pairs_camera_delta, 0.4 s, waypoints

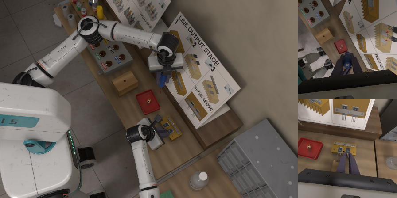R 72 153 1429, 46 8 89, 51 79 -34, 12. L 57 -79 1323, -4 41 91, 99 -14 10, 27. Base. Camera 1415, 4 -41 -91

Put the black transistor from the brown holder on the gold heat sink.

R: position x=+0 y=+4 z=+8 rotation rx=+0.0 ry=+0.1 rz=+0.0 grip=-3 | L: position x=+0 y=+0 z=+0 grip=-27 | base forward=+0 left=+0 turn_left=+0.0
